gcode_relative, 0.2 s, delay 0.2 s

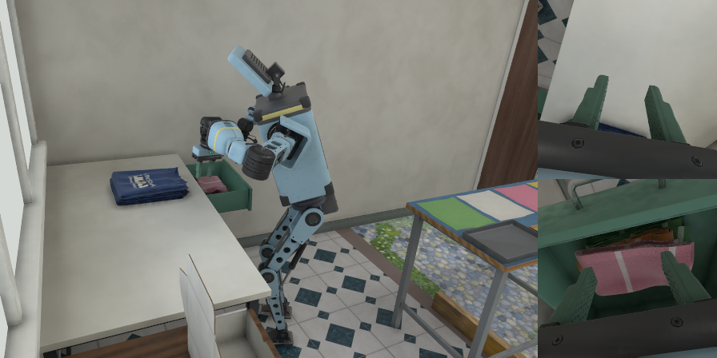R 288 -399 854, 24 11 -96, -43 90 -1, 70. L 353 335 1069, 15 0 -99, 76 64 11, 41. Base. Camera 106 1923 1769, -1 -91 -40, -100 -2 6

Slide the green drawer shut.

T1 G91 G1 X-15.1 Y-9.4 Z-7.0 A0.6 B-1.5 C0.1 S48.3
